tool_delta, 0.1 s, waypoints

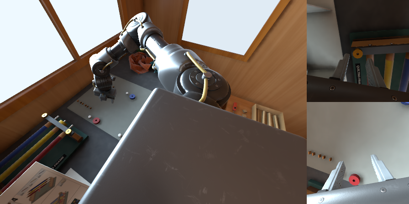R -295 599 471, -24 96 15, 96 25 -8, 58. L -598 534 -47, 0 100 0, -70 0 72, 37. Base. Head -64 53. Camera 705, 0 80 61, 100 0 0

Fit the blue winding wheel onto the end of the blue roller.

R532549506497524485500 L500500500500500499500 B500500500 E502500
